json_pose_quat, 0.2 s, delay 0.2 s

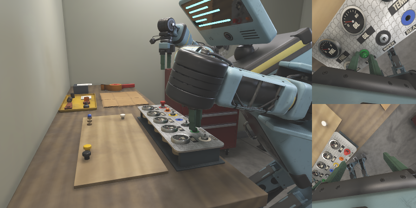R 448 -324 1077, 0 0 -100, -22 -98 0, 110. L 326 117 906, 0 0 -100, -56 -83 0, 29. Base. Camera 398 831 1152, 9 -97 -24, -100 -9 0
{"right": {"position": [0.448, -0.324, 1.077], "rotation": [0.001, 0.994, -0.111, 0.001], "gripper": 0.110}, "left": {"position": [0.326, 0.117, 0.906], "rotation": [0.001, -0.957, 0.291, -0.002], "gripper": 0.029}, "base": [0.000, 0.000, 0.000]}

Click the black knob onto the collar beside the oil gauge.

{"left": {"position": [0.374, 0.135, 0.918], "rotation": [-0.001, -0.957, 0.291, -0.003], "gripper": 0.040}}
